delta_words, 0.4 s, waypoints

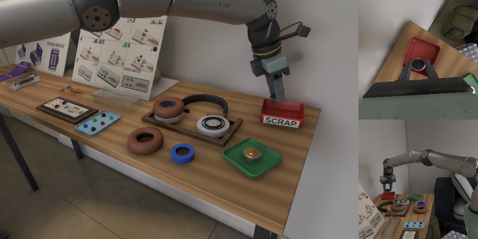R 250 302 598, 33 94 2, 6 0 -100, 37. Camera 374, -3 53 85, 100 6 0

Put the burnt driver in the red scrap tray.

R right 4 down 2 away 2 tipaway 0 close 37
